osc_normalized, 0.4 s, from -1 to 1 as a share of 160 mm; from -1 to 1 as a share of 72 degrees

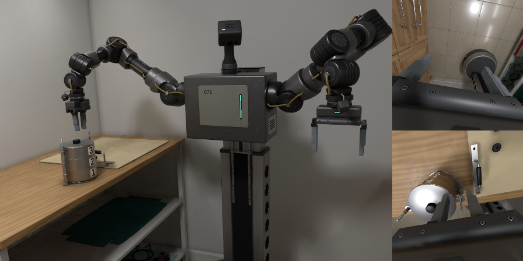R 296 -621 1057, 1 1 -100, -99 -10 -1, 36. L 452 474 1083, 0 0 -100, 0 -100 0, 110. Base. Camera 1528 587 1368, -87 -45 -21, -45 89 -4

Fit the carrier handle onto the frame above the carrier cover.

[-0.374, 0.008, -0.351, -0.002, 0.003, -0.012, 0.35, 0.000, 0.000, 0.000, 0.000, 0.000, 0.000, -1.00, 0.000, 0.000, 0.000]
